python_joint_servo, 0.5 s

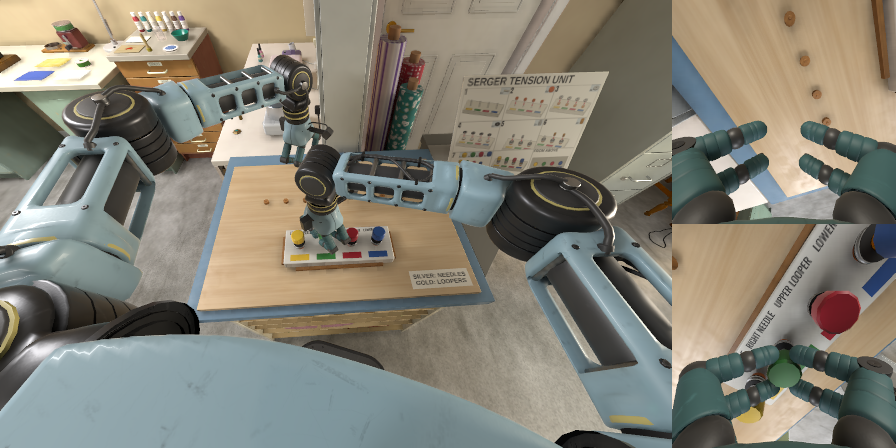R joints 85 -5 -97 82 86 -83 -147, 382 119 74, 0 0 -100, -58 -82 0, 8, tips 19 -12 109, 19 13 109, -19 13 109, -19 -12 109. L joints 92 36 -97 68 -87 85 -155, 584 244 118, 0 1 -100, -99 11 0, 28, tips 19 22 109, 19 -22 109, -19 -22 109, -19 23 109. Torso joints 723. Base. Head 15 57. Camera 122 21 560, 53 14 -84, 26 -96 0
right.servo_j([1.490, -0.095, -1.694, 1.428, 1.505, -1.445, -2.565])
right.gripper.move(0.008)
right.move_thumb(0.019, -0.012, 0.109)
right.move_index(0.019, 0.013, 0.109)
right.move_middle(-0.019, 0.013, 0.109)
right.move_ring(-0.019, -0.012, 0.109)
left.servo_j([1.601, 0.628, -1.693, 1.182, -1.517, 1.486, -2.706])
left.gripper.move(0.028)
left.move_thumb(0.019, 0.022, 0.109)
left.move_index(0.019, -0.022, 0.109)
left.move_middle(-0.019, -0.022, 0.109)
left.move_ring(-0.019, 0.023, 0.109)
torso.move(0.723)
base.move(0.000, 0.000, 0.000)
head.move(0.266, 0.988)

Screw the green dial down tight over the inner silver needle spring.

right.servo_j([1.464, -0.095, -1.674, 1.423, 1.479, -1.461, -1.546])
right.gripper.move(0.000)
right.move_thumb(0.019, -0.003, 0.103)
right.move_index(0.019, -0.001, 0.099)
right.move_middle(-0.019, -0.001, 0.098)
right.move_ring(-0.019, 0.001, 0.098)
left.servo_j([1.599, 0.628, -1.694, 1.180, -1.518, 1.483, -2.707])
torso.move(0.724)
